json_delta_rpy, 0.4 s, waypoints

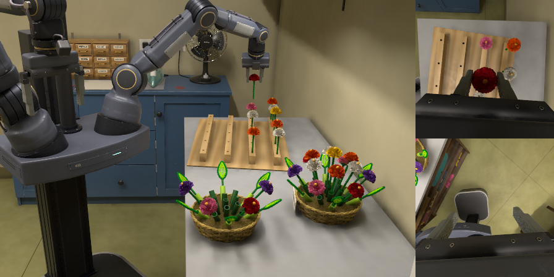R 389 -215 1204, 0 0 -100, 0 -100 0, 110. L 149 774 1058, -24 27 -93, 71 71 2, 45. Base. Camera 1312 -613 1512, -67 64 -38, 69 73 2

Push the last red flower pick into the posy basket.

{"right": {"position": {"x": 0.3, "y": -0.4, "z": -0.2}, "rotation": {"roll": 0.1, "pitch": 0.0, "yaw": 0.0}}, "left": {"position": {"x": 101.7, "y": -100.2, "z": 24.2}, "rotation": {"roll": -4.4, "pitch": -6.5, "yaw": 8.3}, "grip": 0.32}}
